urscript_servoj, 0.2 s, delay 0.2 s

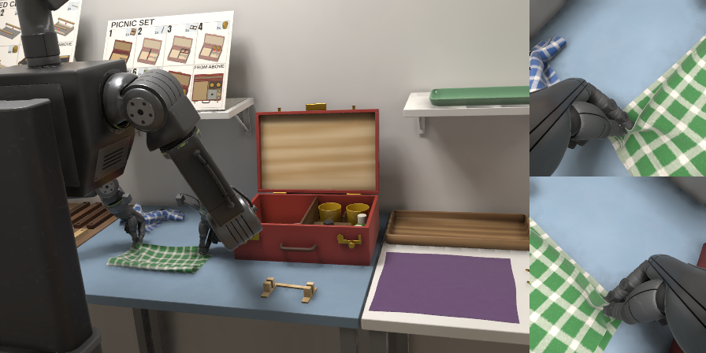R joints 13 22 -36 95 27 -70 34, 440 -93 820, -33 20 -92, 94 13 -31, 0, tips 14 34 105, 21 39 105, 5 38 105, -8 36 47, -18 35 43. L joints 29 35 -58 94 39 -62 38, 449 120 822, -34 -9 -94, -92 24 31, 0, tips 11 -42 104, 22 -40 105, 5 -47 107, -9 -36 47, -18 -35 43. Torso joints 840. Base. Camera -898 -758 1468, 90 32 -29, 30 -95 -8
servoj([0.2332, 0.3910, -0.6310, 1.6577, 0.4727, -1.2216, 0.5873]) # right
rq_move(255) # right
set_thumb([0.014, 0.034, 0.105]) # right
set_index([0.021, 0.039, 0.105]) # right
set_middle([0.005, 0.038, 0.105]) # right
set_ring([-0.008, 0.036, 0.047]) # right
set_little([-0.018, 0.035, 0.043]) # right
servoj([0.5019, 0.6166, -1.0159, 1.6337, 0.6784, -1.0782, 0.6696]) # left
rq_move(255) # left
set_thumb([0.011, -0.042, 0.104]) # left
set_index([0.022, -0.040, 0.105]) # left
set_middle([0.005, -0.047, 0.107]) # left
set_ring([-0.009, -0.036, 0.047]) # left
set_little([-0.018, -0.035, 0.043]) # left
set_torso([0.840])
set_base([0.000, 0.000, 0.0000])

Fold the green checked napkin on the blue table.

servoj([0.2371, 0.3988, -0.6252, 1.6549, 0.4844, -1.2210, 0.5789]) # right
rq_move(152) # right
set_thumb([0.013, 0.017, 0.105]) # right
set_index([0.021, 0.061, 0.106]) # right
set_middle([0.005, 0.062, 0.105]) # right
set_ring([-0.008, 0.034, 0.054]) # right
set_little([-0.018, 0.033, 0.048]) # right
servoj([0.5096, 0.6038, -1.0172, 1.6257, 0.6766, -1.0849, 0.6709]) # left
rq_move(147) # left
set_thumb([0.013, -0.016, 0.104]) # left
set_index([0.020, -0.062, 0.105]) # left
set_middle([0.005, -0.062, 0.105]) # left
set_ring([-0.008, -0.034, 0.054]) # left
set_little([-0.017, -0.034, 0.047]) # left
